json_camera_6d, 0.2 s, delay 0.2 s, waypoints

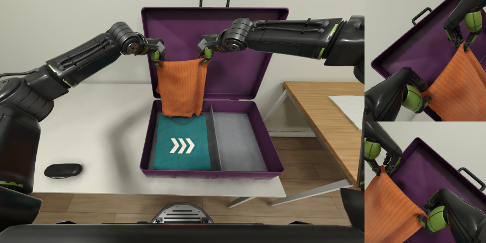R 88 -270 594, -11 32 94, -35 -90 26, 1, tips 21 31 123, 22 49 125, 3 45 124, -12 47 121, -28 49 109. L -90 -260 602, 13 34 93, -35 89 -28, 4, tips 13 -28 123, 21 -47 124, 5 -47 126, -13 -48 122, -28 -49 110. Base. Head 0 52. Camera 674, 0 -61 -79
{"right": {"position": [0.088, -0.270, 0.594], "rotation": [-0.929, 0.303, -0.214, -0.353, -0.899, 0.258], "gripper": 0.001, "thumb": [0.021, 0.031, 0.123], "index": [0.022, 0.049, 0.125], "middle": [0.003, 0.045, 0.124], "ring": [-0.012, 0.047, 0.121], "little": [-0.028, 0.049, 0.109]}, "left": {"position": [-0.090, -0.260, 0.602], "rotation": [0.926, 0.295, -0.234, -0.354, 0.894, -0.276], "gripper": 0.004, "thumb": [0.013, -0.028, 0.123], "index": [0.021, -0.047, 0.124], "middle": [0.005, -0.047, 0.126], "ring": [-0.013, -0.048, 0.122], "little": [-0.028, -0.049, 0.110]}, "base": [0.000, 0.000, 0.000], "head": [0.001, 0.906]}

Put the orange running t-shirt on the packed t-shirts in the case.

{"right": {"position": [0.089, -0.235, 0.614], "rotation": [-0.928, 0.304, -0.213, -0.353, -0.901, 0.253], "gripper": 0.000, "thumb": [0.020, 0.065, 0.107], "index": [0.018, 0.027, 0.114], "middle": [0.005, 0.037, 0.119], "ring": [-0.012, 0.047, 0.121], "little": [-0.028, 0.050, 0.109]}, "left": {"position": [-0.090, -0.225, 0.621], "rotation": [0.926, 0.298, -0.233, -0.355, 0.895, -0.269], "gripper": 0.000, "thumb": [0.020, -0.065, 0.107], "index": [0.019, -0.028, 0.114], "middle": [0.005, -0.036, 0.119], "ring": [-0.012, -0.047, 0.122], "little": [-0.028, -0.050, 0.110]}, "base": [0.000, -0.001, 0.000], "head": [-0.001, 0.907]}
